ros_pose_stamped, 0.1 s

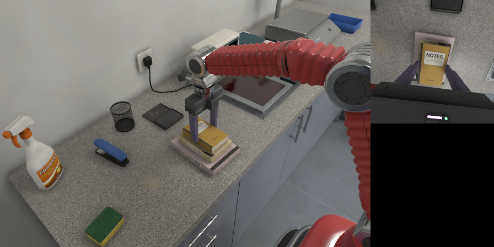R 593 -1 1002, 0 0 -100, -5 -100 0, 85. Camera 128 548 1677, 53 -53 -66, -73 -68 -5
pose: {position: {x: 0.5927, y: -0.0011, z: 1.0019}, orientation: {x: 1.000, y: -0.024, z: 0.000, w: 0.000}}
gripper: {position: 0.0848}

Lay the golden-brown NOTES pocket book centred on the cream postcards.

pose: {position: {x: 0.5930, y: -0.0011, z: 0.9957}, orientation: {x: 1.000, y: -0.023, z: 0.000, w: 0.000}}
gripper: {position: 0.0788}
